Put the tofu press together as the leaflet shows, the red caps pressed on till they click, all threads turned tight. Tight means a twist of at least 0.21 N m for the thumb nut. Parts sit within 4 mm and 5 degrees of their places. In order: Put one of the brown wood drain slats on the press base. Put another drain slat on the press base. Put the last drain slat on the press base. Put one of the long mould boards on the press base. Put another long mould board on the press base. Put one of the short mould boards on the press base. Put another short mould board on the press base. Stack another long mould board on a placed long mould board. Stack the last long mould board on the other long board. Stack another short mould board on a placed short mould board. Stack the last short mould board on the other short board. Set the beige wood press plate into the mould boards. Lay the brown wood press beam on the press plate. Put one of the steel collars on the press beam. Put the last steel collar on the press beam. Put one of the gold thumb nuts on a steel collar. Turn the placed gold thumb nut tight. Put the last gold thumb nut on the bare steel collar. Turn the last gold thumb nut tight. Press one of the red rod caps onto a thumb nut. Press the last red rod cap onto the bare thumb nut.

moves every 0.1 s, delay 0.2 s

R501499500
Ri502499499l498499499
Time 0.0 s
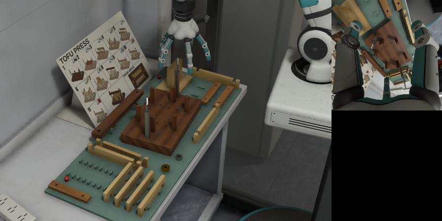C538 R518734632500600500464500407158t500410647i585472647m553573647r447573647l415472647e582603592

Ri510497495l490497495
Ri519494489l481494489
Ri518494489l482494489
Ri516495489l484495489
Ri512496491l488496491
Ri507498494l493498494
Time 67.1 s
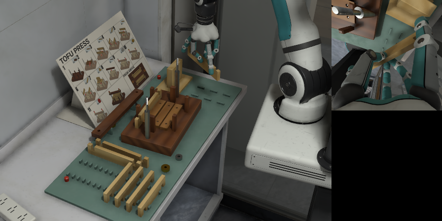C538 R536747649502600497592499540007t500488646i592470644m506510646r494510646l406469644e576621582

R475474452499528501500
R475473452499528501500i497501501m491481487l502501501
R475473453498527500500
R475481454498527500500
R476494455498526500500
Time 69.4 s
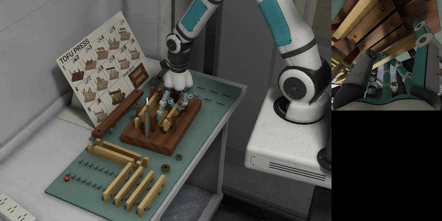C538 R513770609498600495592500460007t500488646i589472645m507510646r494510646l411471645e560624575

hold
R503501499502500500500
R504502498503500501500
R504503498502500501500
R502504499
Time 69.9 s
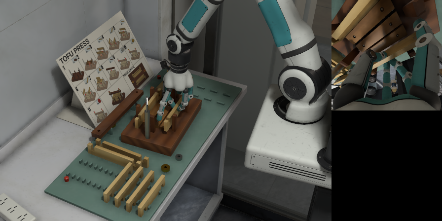C538 R514771608498600497592501460007t500488646i589472645m507509646r493510646l411471645e561624574

R501506500
R501508500
R501507500
R501506500
R501504500
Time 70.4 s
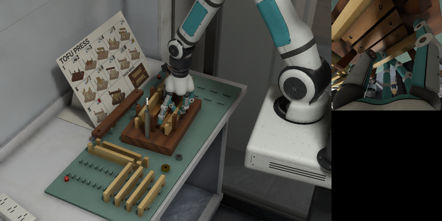C538 R514774608498600498592501460007t500488646i589472645m507509646r493510646l411471645e559626576

R501502500m494480487r507480486
hold
hold
Rt500520487m493486491r507486490
Rt500507496m498495497r502495497
Rt500499500m501500500r499500500
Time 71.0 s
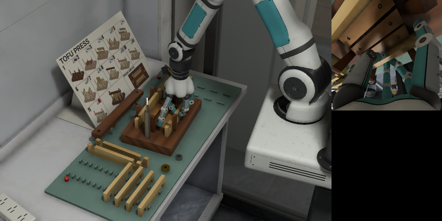C538 R514776608497600498592501460007t500488646i589472645m507509646r493510646l411471645e558626577

R501500500m501500500
Rm501500500r499500500
Rt500500499m501500499r499501499
Rt500498499i502499499m502502499r498503499l498499499
R501498500t500495500i509497495m504504500r496505500l491497495
R501488500t500494500i513495492m505505501l487496492
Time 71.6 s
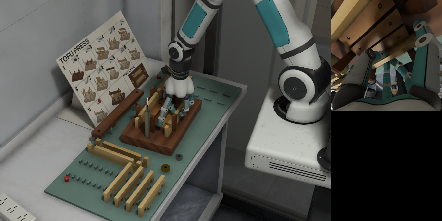C538 R514776608498600498592501460013t500485646i589471645m508512646r492512646l411471645e558626577

R501476498500498500500t500497500i517494489m503503501l487496492
R503465487501491500500i514495490r499501500l488496492
R506462474501483499500i509497494l491497493
R508473463502475499500i505498496l492497494
R509488456502469499500i504499497l494498495
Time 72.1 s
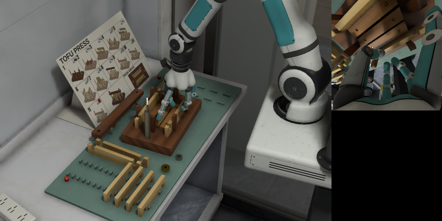C538 R515762602498600499596502473023t500480646i608465633m512516646r489516646l394465635e567619567

R509498453501467499500i503499497
R510503452501467498500
R509504453501467498500l498499498
R508504454501468498500
R505504457501468498500l497499497
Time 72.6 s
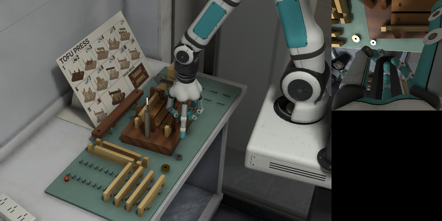C538 R520761577500600503594499534023t500480646i612463629m512516646r489516646l390464632e573614554

R500504459500467498500
R495504462500467498500
R491504466500467498500
R486504469500467497500
R481503472500468497500
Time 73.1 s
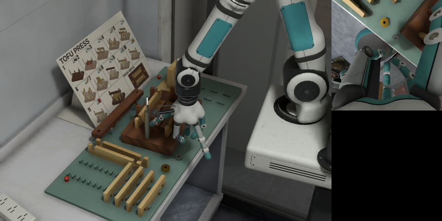C538 R518763555502600506556494583023t500480646i612463629m512516646r489516646l389464631e570614546

R477504475500468497500
R473504478499468496500
R468504481499467496500
R463503484500467497500
R459503487500468497500
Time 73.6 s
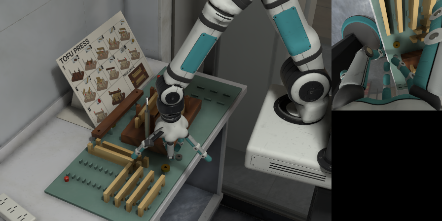C538 R504765541505599509496491600023t500480646i613463629m512516646r489516646l389464631e558619541

R456503489499468496500
R455504490499467496500
R455504490500467496500
R456506490500469496500
R458510491499471496500
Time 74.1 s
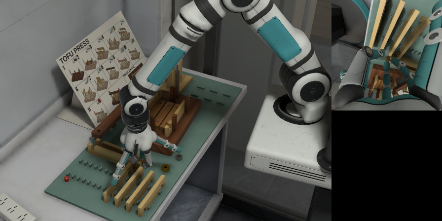C538 R479768535507599512438495578023t500480646i613463629m512516646r489516646l389464631e543630536

R466516493499475497500
R476520495499482498500
R487519498500490499500
R496515500
R501508500
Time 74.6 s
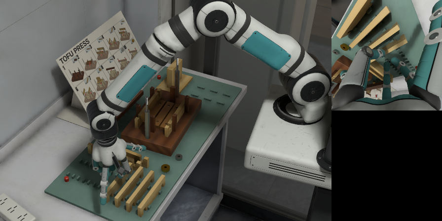C538 R463777532508599514412501547023t500480646i613463629m512516646r489516646l389464631e530643534

hold
hold
hold
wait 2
R501505501
R501512501
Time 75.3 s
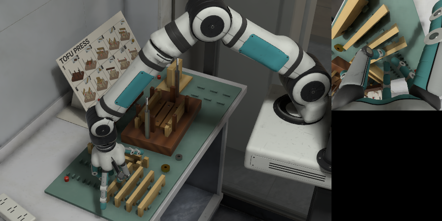C538 R463779531508599514412500547023t500480646i613463629m512516646r489516646l389464631e529645533

R501514501
R501511501
R501505501
hold
hold
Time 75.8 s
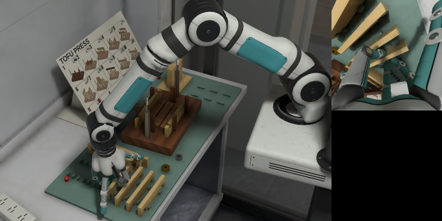C538 R463785532508599514412500547023t500480646i613463629m512516646r489516646l389464631e526648533

R501499500t500501500m499499500r500499500
Rt500504500m497496500r502497500
hold
Rt500504500m497496500r502497500
Rt500504500m497496500r503497500
Rt500504500m497496500r503497500
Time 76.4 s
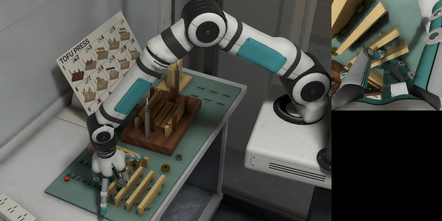C538 R463785532508599514412500547016t500484646i613463629m509512647r490513646l389464631e526648533

Rt500499500m499499500r503496500
Rt500499500m500500499r503496500
Rt500505497m497495497r502497498
Rt500516491i497501503m491488492r506491493l501501501
Rt500524485i495502504m487482487r510486488l504502503
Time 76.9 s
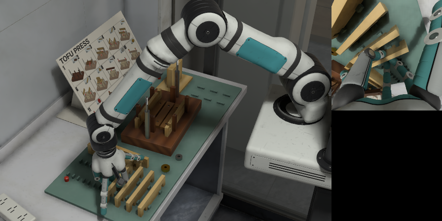C538 R463785532508599514412500547011t500484647i613463629m508511647r493510647l389464631e526648533

Rt500525483i494502505m486481485r512483486l506502505
R501497501i494502505m487481485l506502505
R501487501i494502505m488481485l504501503
R502475500i494502504l502501502
R502461501i494502504
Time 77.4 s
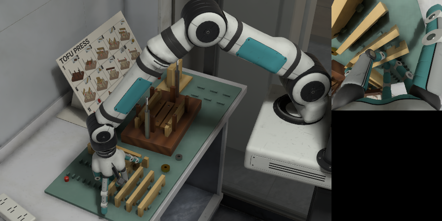C538 R462783532508599514412500547007t500488646i605466635m506509646r494510646l398467639e527647533

R502450504499502500500i494502504m488480485r511483487l502500501
R504445509499505501500i494502504
R506446515500509501500i494502504
R509450523499515500500i494502504
R512455532499520500500i494502503
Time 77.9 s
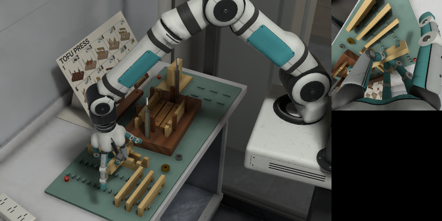C538 R464758535507599513416499554007t500488646i596469641m506509646r494509646l404468642e539632537

R515463540499524501500i494502503m489480485
R517470545499528501500
R519474549499530500500
R519476550499531500500
R519477550500531500500
